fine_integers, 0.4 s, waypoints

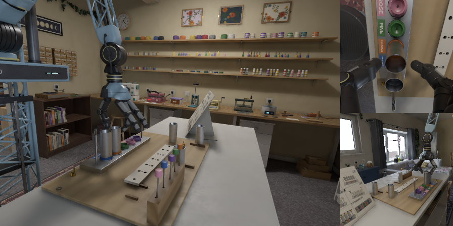R 537 163 154, 1 0 -100, 100 8 1, 56, tips 0 -40 175, 30 123 158, 0 39 178, -30 122 159. Base. Camera 1042 -391 369, -42 88 -21, 90 44 5
53671,16313,15440,21272,23078,109,5571,0,-4025,17527,3034,12304,15834,0,3876,17795,-3034,12249,15853,0,0,0

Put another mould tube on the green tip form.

59071,16891,20172,21277,23087,89,5604,0,-4064,17531,3034,12453,15678,0,3923,17796,-3034,12360,15742,13,1,0
